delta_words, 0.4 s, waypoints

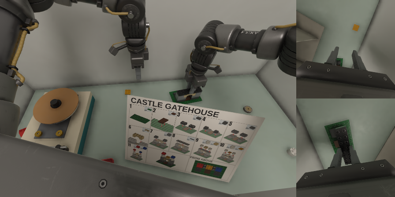R 213 537 431, 0 100 0, 22 0 -98, 24. L -44 431 441, 0 100 0, -11 0 99, 42. Base. Camera 626, 0 82 57, 100 0 0

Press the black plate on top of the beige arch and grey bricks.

R down 7 close 24 L right 0 B500500500
